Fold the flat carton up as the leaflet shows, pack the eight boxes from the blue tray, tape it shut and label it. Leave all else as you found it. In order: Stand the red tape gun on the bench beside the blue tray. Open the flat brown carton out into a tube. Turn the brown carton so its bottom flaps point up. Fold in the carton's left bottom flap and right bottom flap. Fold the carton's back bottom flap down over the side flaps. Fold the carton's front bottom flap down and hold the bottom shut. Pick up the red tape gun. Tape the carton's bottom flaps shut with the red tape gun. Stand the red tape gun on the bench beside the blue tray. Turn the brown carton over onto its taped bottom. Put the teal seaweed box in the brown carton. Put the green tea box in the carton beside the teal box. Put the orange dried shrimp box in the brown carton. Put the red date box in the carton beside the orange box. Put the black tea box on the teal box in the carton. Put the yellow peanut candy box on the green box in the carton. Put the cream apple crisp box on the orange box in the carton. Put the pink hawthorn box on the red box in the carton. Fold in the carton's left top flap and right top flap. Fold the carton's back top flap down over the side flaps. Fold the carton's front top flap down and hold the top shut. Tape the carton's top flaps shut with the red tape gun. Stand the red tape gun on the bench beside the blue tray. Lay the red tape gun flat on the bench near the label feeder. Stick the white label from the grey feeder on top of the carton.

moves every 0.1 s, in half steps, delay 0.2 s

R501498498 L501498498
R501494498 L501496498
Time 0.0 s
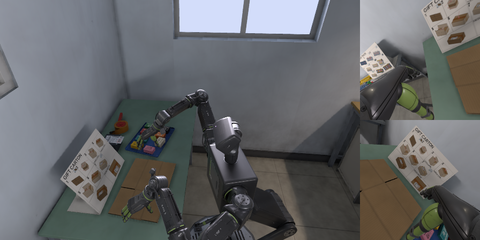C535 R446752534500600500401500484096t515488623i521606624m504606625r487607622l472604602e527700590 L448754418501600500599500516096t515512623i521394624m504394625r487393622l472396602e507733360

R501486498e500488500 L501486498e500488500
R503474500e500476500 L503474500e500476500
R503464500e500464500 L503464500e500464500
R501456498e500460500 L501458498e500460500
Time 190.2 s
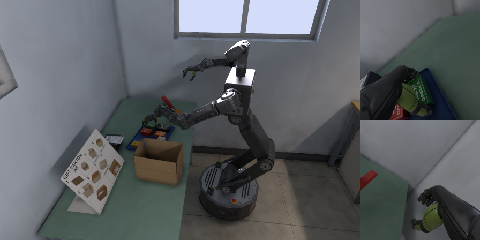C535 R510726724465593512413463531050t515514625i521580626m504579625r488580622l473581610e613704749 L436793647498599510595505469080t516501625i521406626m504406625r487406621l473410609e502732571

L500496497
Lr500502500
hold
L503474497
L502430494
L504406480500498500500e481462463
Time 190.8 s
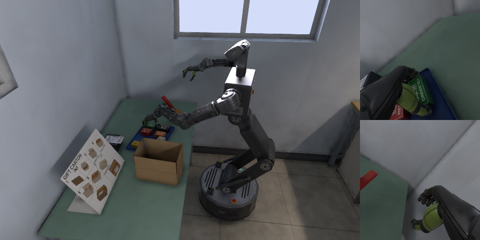C535 R510726724465593512413463531050t515514625i521580626m504579625r488580622l473581610e613704749 L436791647498599510595505469080t516501625i521406626m504406625r487406622l473410609e502731571

L506412455e484462445
L509426431500498500500e494470427
L510436414499500502500e503474416
L511440407499500502500e510474411
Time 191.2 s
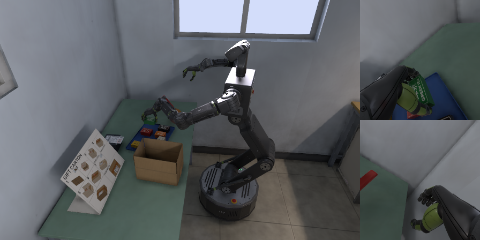C535 R510726724465593512413463531050t515514625i521580626m504579625r488580622l473581610e613704750 L437773639497599510595506470080t515501625i521406626m504406625r487406622l473410609e499724559

L512442405499498502500t501488501r500503500e516474414
L512444405499498502500e520470415
L512442405499498502500
L512444405499498502500
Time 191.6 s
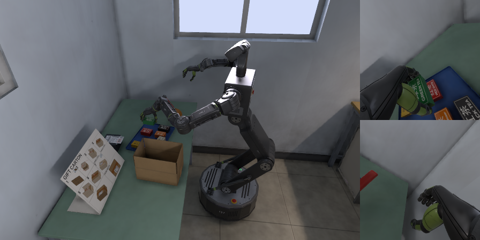C535 R510726724465593512413463531050t515514625i521580626m504579625r488580622l473581610e614704749 L439760618495599509596508471080t516501625i521406626m504406625r487406621l473410609e501718539

L512442405499498502500
L512444405499498502500
L512446405499498502500
L513450404499498502500
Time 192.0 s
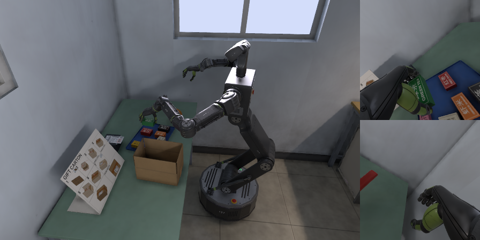C535 R510726723465593512413463531050t515514625i521580626m504579625r488580622l473581610e613704749 L441749598493599508596509473080t517501625i521406626m504406625r487406621l473410609e508711522

L515456402497498503500
L514466399
L514476397499500502500
L514482394499498502500t499488501
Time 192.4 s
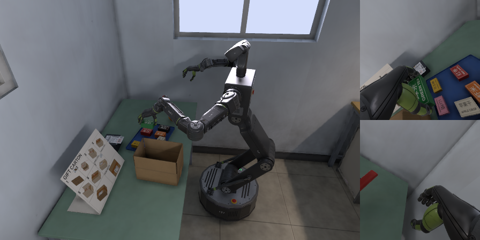C535 R510726723465593512413463531050t515514625i521580626m504579625r488580622l473581610e613704750 L443740576491599506596510474080t517501625i521406626m504406625r487406621l473410609e520705508

L514488394497498503500
L514490394497498503500
L515490392499498502500
L516492395499498502500
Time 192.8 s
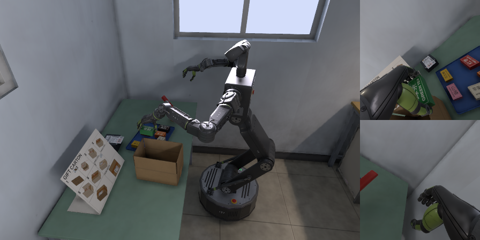C535 R510726723465593512413463531050t515514625i521580626m504579625r488580622l473581610e613704750 L445737553489599505596512475080t516501625i521406626m504406625r487406621l473410609e534698498

L514498399497498503500
L513514414499498502500
L510534432501498498500
L506560455503498497500
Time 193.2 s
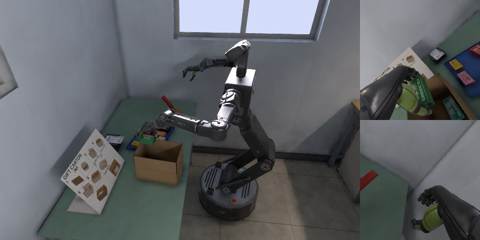C535 R510726723465593512413463531050t515514625i521580626m504579625r488580622l473581610e613705750 L448738532488599504596513476080t516501625i521406626m504406625r487406621l473410609e546691492

L502582479502500494500
L501598493504500493500
L501604498504500493500
L500604500502500494500
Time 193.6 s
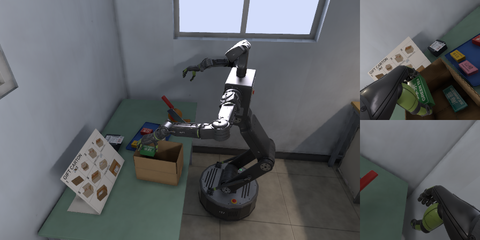C535 R510726723465593512413463531050t515514625i521580626m504579625r488580622l473581610e613705749 L448755525492599507597509477080t516501625i521406626m504406625r487406621l473410609e545692493

L502600501502500494500
L502590501504500495500
L502578501
L503570500t498489501
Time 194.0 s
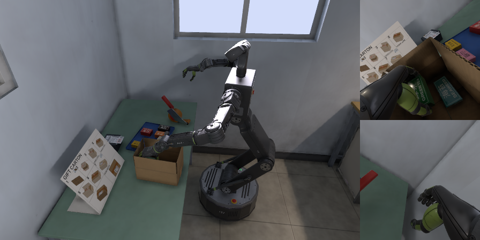C535 R510726723465593512413463531050t515514625i521580626m504579625r488580622l473581610e613705750 L448777525497599510597505477080t516501625i521406626m504406625r487406621l473410609e539699495

L503564500e476524513
L503546500
L499516502
L503502500
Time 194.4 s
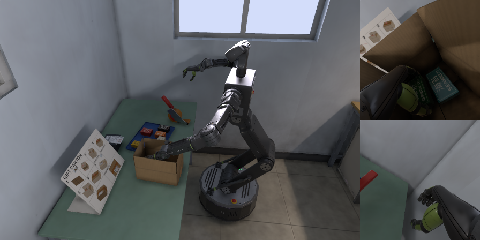C535 R510726723465593512413463531050t515514625i521580626m504579625r488580622l473581610e613705750 L448791525497599510597506477080t515502625i521406626m504406625r487406621l473410609e534704498

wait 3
Lt500488501
L503496503
hold
L503496503
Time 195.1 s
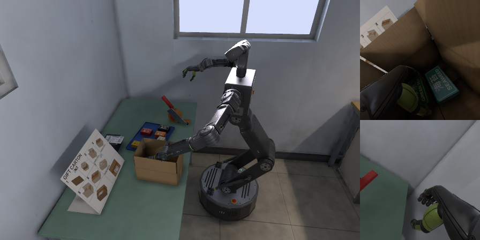C535 R510726723465593512413463531050t515514625i521580626m504579625r488580622l473581610e613705750 L448792525497599510597506477080t515501625i521406626m504406625r487406621l473410609e534704498

L502496501500502500500
hold
Lt501491501i499504500m500502500
Lt500497500i500501500m500501500r500501500l500499500
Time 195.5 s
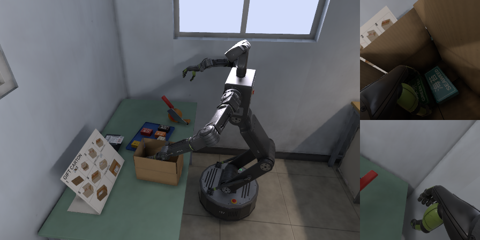C535 R510726723465593512413463531050t515514625i521580626m504579625r488580622l473581610e613705750 L448792526497599510597505476080t515501625i521406626m504406625r487406621l473410609e534704498

Lt500501500i500499500m500499500r500499500
Lt499503500i500497500m500497500r500496500l500497499
Lt499505500i500495500m500494500r500494500l500495498
Lt500505500i500494500m500493500r500492500l499490496
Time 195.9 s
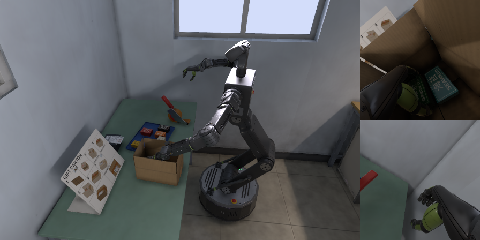C535 R510726723465593512413463531050t515514625i521580626m504579625r488580622l473581610e613705750 L448792526497599510597505476083t516503624i521405626m504405625r487406621l473409609e534704498

Lt500503500
Lr501497500
hold
Ll500498499
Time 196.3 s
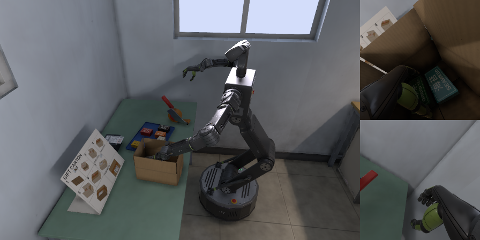C535 R510726723465593512413463531050t515514625i521580626m504579625r488580622l473581610e613705750 L448792526497599510597505476095t515509624i521398626m504398625r487397621l472401605e534704498

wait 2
L502490501
L502458501
L503424500
L503404500499498502500
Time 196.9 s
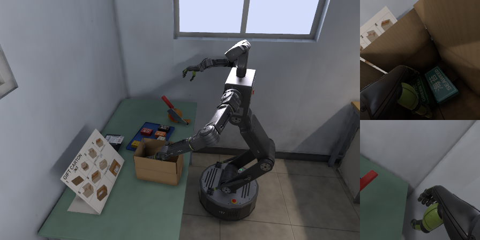C535 R510726723465593512413463531050t515514625i521580626m504579625r488580622l473581610e613705750 L448790526497599510597505476095t515508624i521399626m504398625r488397621l472399604e535703497

L504400501497498503500
L503396503498500506500
L503392503496500507500
L503392503495500509500
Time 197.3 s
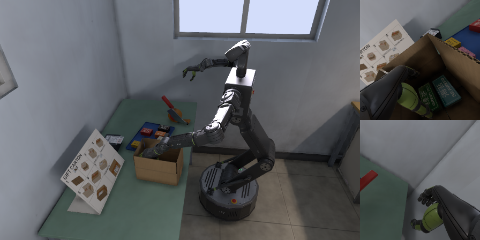C535 R510726723465593512413463531050t515514625i521580626m504579625r488580622l473581610e613705750 L448770526495600508597507477095t515508624i521399626m504398625r488397621l472399604e542695494

L505398507496500507500
L507414522496500505500
L510432540496500502500
L515458563
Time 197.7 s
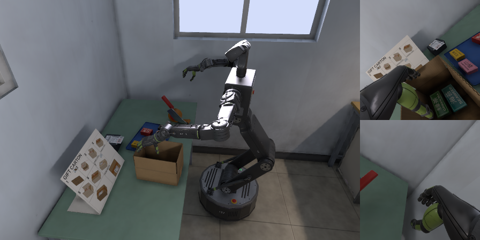C535 R510726723465593512413463531050t515514625i521580626m504579625r488580622l473581610e613705750 L449748527489599505597512477095t515508624i521399626m504398625r488397621l472399604e547690492

L520478582498502499500
L522494598498502496500
L524500604
L526502606500500494500
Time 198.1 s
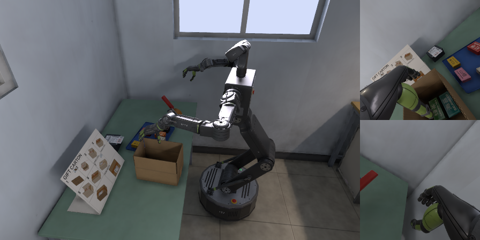C535 R510726723465593512413463531050t515514625i521580626m504579625r488580622l473581610e613705750 L453740541489599503596511476095t515508624i521399626m504398625r488397621l472399604e544692493

L525502603500502494500
L525502603500502494500
L525504603500502494500e432528540
L521508602500502494500e430530548
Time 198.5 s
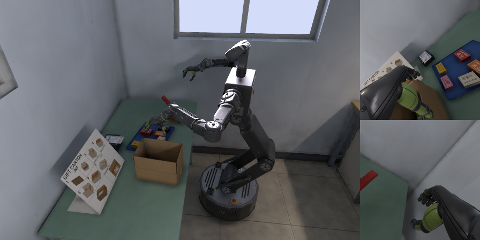C535 R510726723465593512413463531050t515514625i521580626m504579625r488580622l473581610e613705750 L458741564493600502597507475095t515508624i521399626m504398625r488397621l472399604e533699498

L515514599498502493500e427536559
L511526596498502493500e430536564
L502536591498502493500e436534566
L493546586499502492500
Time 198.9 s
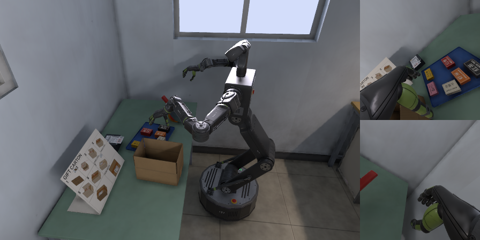C535 R510726723465593512413463531050t515514625i521580626m504579625r488580622l473581610e613705750 L463744585498600501597503474095t515508624i521399626m504398625r488397621l472399604e517706511

L488554582498502490500
L485562579496502492500
L481564578498502493500
L480568573499502492500
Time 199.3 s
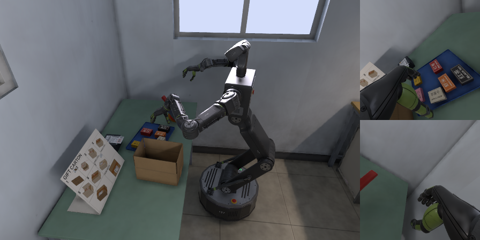C535 R510726723465593512413463531050t515514625i521580626m504579625r488580622l473581610e613704749 L461755604504600499596496473095t515508624i521399626m504398625r488397621l472399604e506714527

L484574562498502493500
L490584539
L498588514500500500500e505534522
L500556500
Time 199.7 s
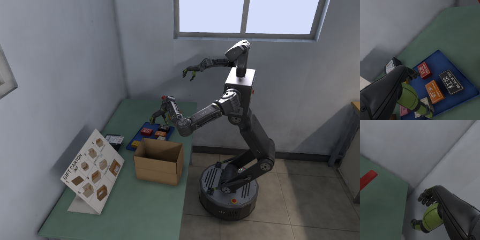C535 R510726724465593512413463531050t515514625i521580626m504579625r488580622l473581610e613704750 L457771620510599497595489471095t515508624i521399626m504398625r488397621l472399604e502723542

hold
hold
hold
hold
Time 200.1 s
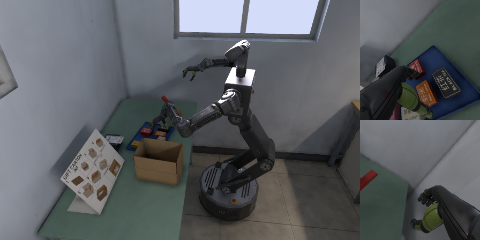C535 R510726723465593512413463531050t515514625i521580626m504579625r488580622l473581610e613704749 L457781620510599497595489472095t515508624i521399626m504398625r488397621l472399604e503725543

hold
L501500496
hold
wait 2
L504522495t500498500i500498499r500502500l500501501
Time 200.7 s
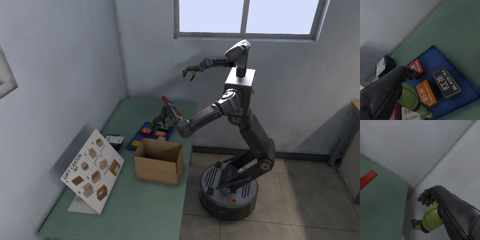C535 R510726724465593512413463531050t515514625i521580626m504579625r488580622l473581610e613704750 L457781620510599497595490472095t515508624i521399626m504398625r488397621l472399604e503725542

L506546492t500494501i500501500m500502500
L505556494t500499500i500499500m500501500r500502500
L501550496t500496501i500499500m500502500
L501528498t500502500i500498499
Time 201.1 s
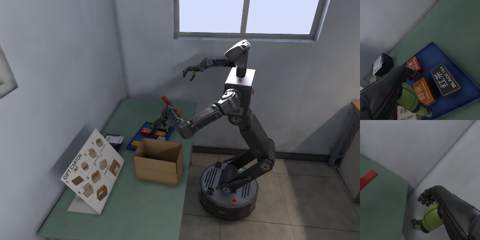C535 R510726724465593512413463531050t515514625i521580626m504579625r488580622l473581610e613704750 L458789619510599497595489472089t515504625i521402627m504399625r488399621l472400605e505729543

L503508500t500498500i500497499
Lt500494501i500501500m500502500
Lt500488501i500503501m500503500
Lt500498499i500504500m500506500r500506500l500502501
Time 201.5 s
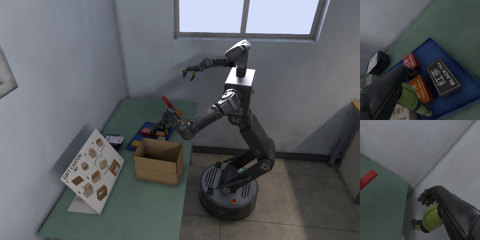C535 R510726724465593512413463531050t515514625i521580626m504579625r488580622l473581610e613704750 L458794619510599497595489472088t515503625i521399626m504400625r488399621l472400605e505731543

Lt500495498i500510499m500512500r500512500l500507503
Lt500496499i500508499m500511500r500512500
Lt500498499i500509499m500505500r500505500l500507503
Lt500497500i500497500m500499500r500502500
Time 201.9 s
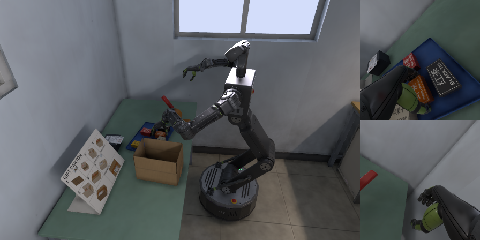C535 R510726724465593512413463531050t515514625i521580626m504579625r488580622l473581610e613705750 L458793619510599497595490472073t516497624i521409625m504409625r488409621l472406607e505731543

Lt499492501i500497501m500499500
Lt500487501i500499501m500501500
Li500503501r500502500
Lt499490500i500505500m500505500l500501500
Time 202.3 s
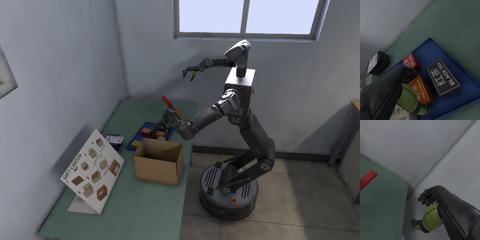C535 R510726724465593512413463531050t515514625i521580626m504579625r488580622l473581610e613704750 L458793619510599497595490472072t516495625i521407626m504408625r488409621l472409609e505731543

L500496497
hold
Lr500503500
L501490498
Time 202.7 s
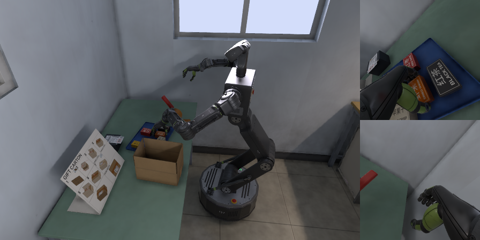C535 R510726724465593512413463531050t515514625i521580626m504579625r488580622l473581610e613704750 L458793619510599497595490472071t516494625i521408626m504409626r488409621l472410609e505730543

L501452498
L501412496
L506398484502500501500e489454473
L512402468500500503500e497452461
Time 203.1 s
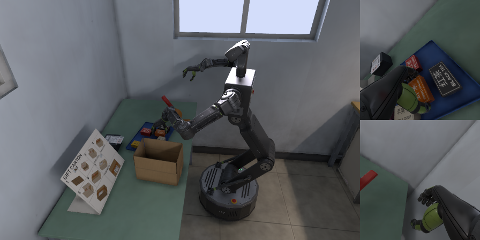C535 R510726724465593512413463531050t515514625i521580626m504579625r488580622l473581610e613704750 L457784619510599497595490472071t516494625i521408626m504409626r487409621l472410609e504727541

L514408449502498504500e508458447
L517414436502498507500e519460437
L520418430502498507500e526460433
L520418430502498507500e531458432
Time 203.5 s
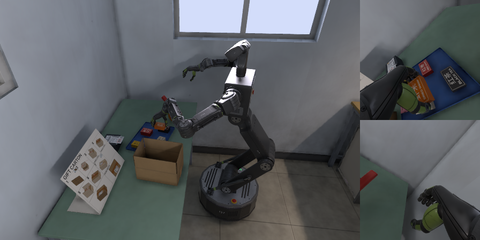C535 R510726724465593512413463531050t515514625i521580626m504579625r488580622l473581610e613704749 L460764609506600498596494472071t516494625i521408626m504409626r487409621l472410609e506717530

L521424429502498507500e537458435
L522428427502498507500t498490500r501503500
L522440422502498507500
L524448416502500507500
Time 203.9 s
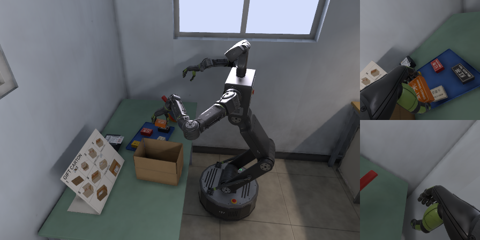C535 R510726723465593512413463531050t515514625i521580626m504579625r488580622l473581610e613704750 L464747594500600500597500474071t516494625i521408626m504409626r487409621l472410609e514708515

L527462410502500507500
L526474404502498507500
L529484398500498506500
L530488397500498506500
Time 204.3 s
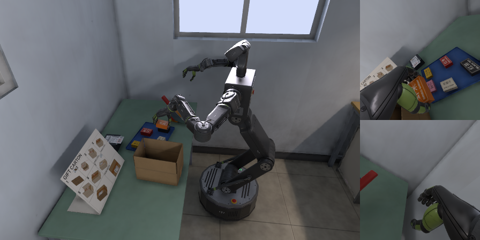C535 R510726723465593512413463531050t515514625i521580626m504579625r488580622l473581610e613704750 L469739574494600502597506475070t515494625i521408626m504409626r488410621l472410609e531699499

L530490397500498506500
L528492396500500506500e613444475
L529498401502500504500
L526506407502498501500
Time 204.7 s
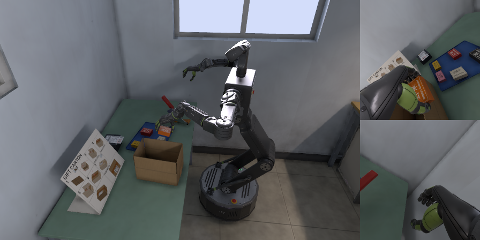C535 R510726723465593512413463531050t515514625i521580626m504579625r488580622l473581610e613704749 L474737552490599502596510476070t515494625i521408626m504409626r488410621l472410609e556686490

L521526426498498496500
L513546448496498489500
L503572471494500482500
L496592489494500476500t500491500r499503500
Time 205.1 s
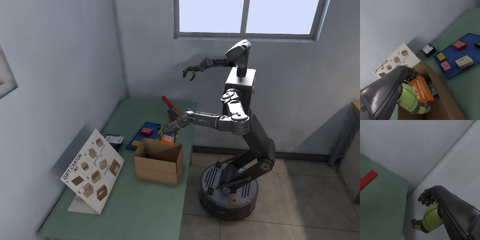C535 R510726723465593512413463531050t515514625i521580626m504579625r488580622l473581610e613704749 L479743535493600502597507477070t515494625i521408626m504409626r488410621l472410609e568679489

L496602499494500474500
L496604502494500474500
L497600503494500476500
L497594503494500479500
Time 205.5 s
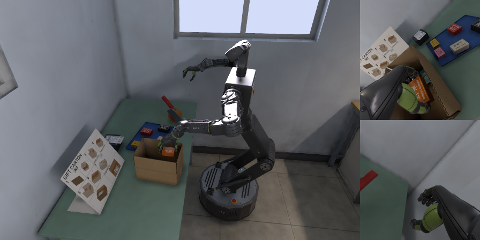C535 R510726723465593512413463531050t515514625i521580626m504579625r488580622l473581610e613704749 L478765534512599498596488477070t515494625i521408626m504409626r487410621l472410609e555685490

L499584502496500486500
L502574501498500493500
L502564501
L502556501500500500500
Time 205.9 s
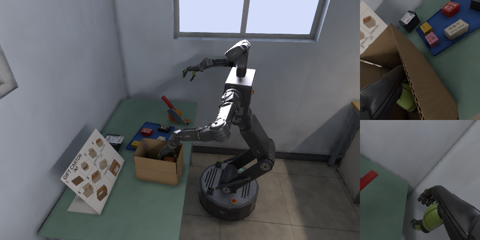C535 R510726723465593512413463531050t515514625i521580626m504579625r488580622l473581610e613704749 L478784534524597495594476477070t515494625i521408626m504409626r487410621l472410609e544693493

L502532501
hold
L502498501
hold
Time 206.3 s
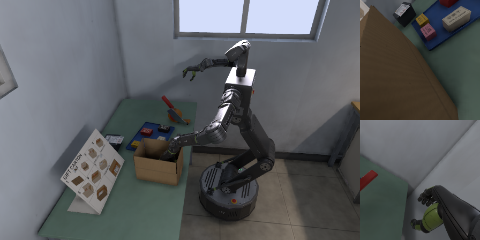C535 R510726723465593512413463531050t515514625i521580626m504579625r488580622l473581610e613704749 L478792534524597495594476477071t515495625i521409626m504409626r487410621l472410609e541697494

Lt500492500i500502500m501503499
Lt500497500i500501500m500501500r500501500
Lt500501500i500499500m500499500r500499500l500499500
Lt500503500i500497500m500497500r500496500
Lt500505500i500495500m500495500r500494500l500496499
Lt500512499i500493500m500489500r500490500l500490495
